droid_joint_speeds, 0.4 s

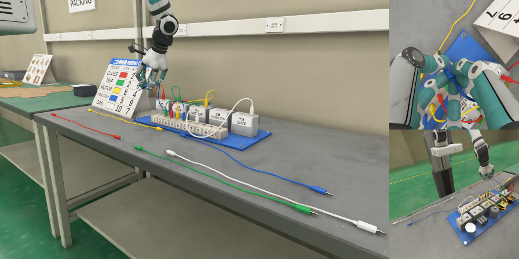R joints 2 52 91 39 44 -17, 638 93 175, 0 44 -90, 97 -23 -11, 12, tips 0 -25 145, 9 -5 147, 5 6 145, -5 7 143, -13 -4 146. Torso joints 851. Camera -80 -672 302, 77 57 -29, 59 -80 2

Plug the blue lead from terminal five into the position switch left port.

[0.34, 0.08, -0.15, 0.29, 0.15, -1.08, 0.91, 0.000, 0.000, 0.000, 0.000, 0.000, 0.000, 0.000, 0.000, 0.000, 0.000, 0.000, 0.000, 0.000, 0.000, 0.000, 0.000]
